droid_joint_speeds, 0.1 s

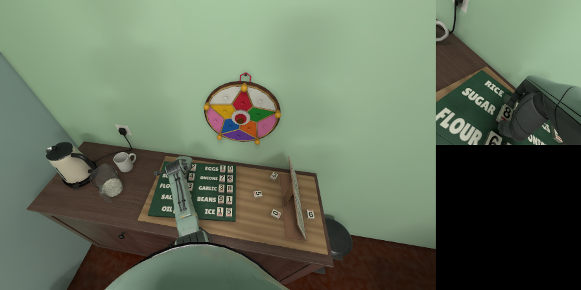R joints -2 21 68 -16 -54 27, 722 -7 61, 1 0 -100, 94 -33 1, 20, tips 20 30 148, 20 85 149, 8 54 76, -13 51 68. Torso joints 811. Base. Head -16 49. Camera 105 -22 968, 63 -19 -75, -28 -96 0

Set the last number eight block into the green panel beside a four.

[0.00, 0.01, -0.10, -0.02, 0.08, 0.04, 0.95, 0.000, 0.000, 0.000, 0.000, 0.000, 0.000, 0.000, 0.000, 0.000, 0.000, 0.000, 0.000, 0.000, 0.000, 0.000, 0.00, 0.00, 0.00]
